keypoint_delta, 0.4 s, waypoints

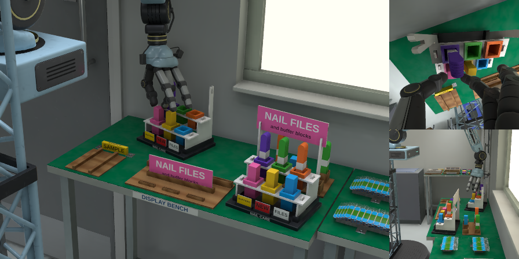R -93 688 1757, 4 99 -17, 66 -15 -74, 29, tips 0 -27 176, 30 103 172, 0 25 178, -30 104 171. Camera 1605, 1 41 91, 100 -2 0

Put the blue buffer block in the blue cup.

R550460452493501495507499497t500498500i500520486m500501500r500519487
